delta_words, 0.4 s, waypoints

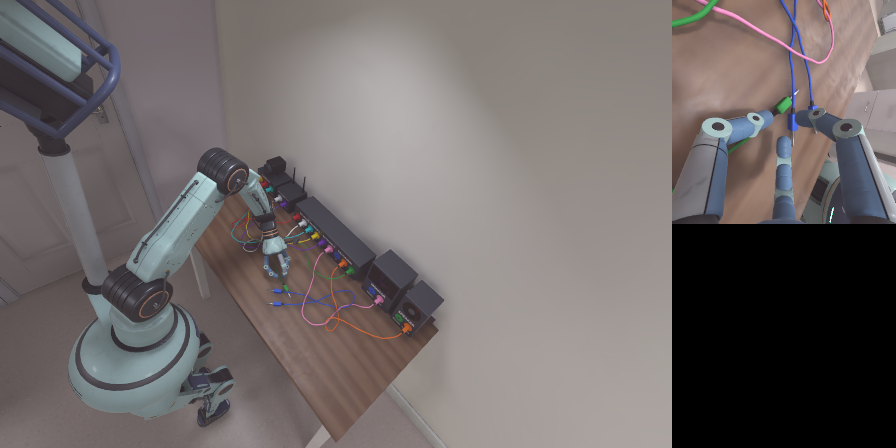R -27 1034 674, 37 72 -59, -56 -33 -76, 29, tips 0 -22 146, 19 11 147, -20 11 147. Base. Camera 1889, 13 72 68, 98 -18 0

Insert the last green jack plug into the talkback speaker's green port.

R down 12 cw 3 close 1t500500500i500500500m501501499 B499500500
